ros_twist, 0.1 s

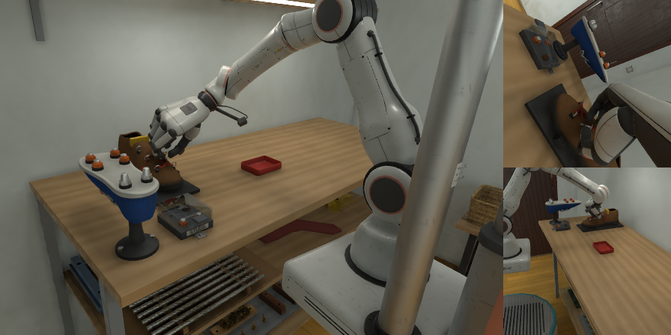R 655 248 86, 40 31 -86, -36 92 16, 4, tips 24 48 155, 25 85 157, 9 61 106, -14 57 94, -31 55 84. Base. Camera -253 597 445, 75 -55 -37, -58 -82 4

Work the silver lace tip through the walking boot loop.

twist: {linear: {x: 0.000, y: 0.000, z: 0.000}, angular: {x: 0.00, y: 0.00, z: 0.00}}
gripper: {position: 0.004}
thumb: {thumb_x: 0.000, thumb_y: 0.000, thumb_z: 0.000}
index: {index_x: 0.000, index_y: 0.000, index_z: 0.000}
middle: {middle_x: 0.000, middle_y: 0.000, middle_z: 0.000}
ring: {ring_x: 0.000, ring_y: 0.000, ring_z: 0.000}
little: {little_x: 0.000, little_y: 0.000, little_z: 0.000}
cmd_vel: {linear: {x: 0.000, y: 0.000}, angular: {z: 0.00}}
